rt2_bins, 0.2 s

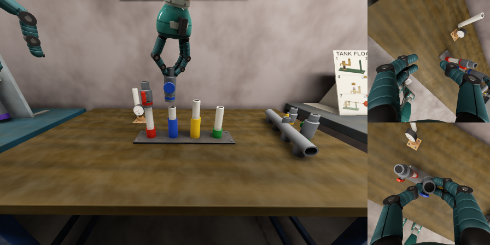R 614 43 247, 36 17 -92, 51 -86 4, 16, tips 0 -18 144, 12 16 146, -12 15 145. L 456 312 280, 42 0 -91, 69 -64 32, 45, tips 0 32 146, 12 -30 147, -12 -30 146. Base. Head 0 25. Camera 199 1 263, 91 0 -42, 0 -100 0

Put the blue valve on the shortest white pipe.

0 129 128 124 128 128 129 251 128 128 128 128 128 128 128 128 128 128 128 128 128 128 128 164 128 128 128 128 128 128 128 128 128 128 128 128 128 128
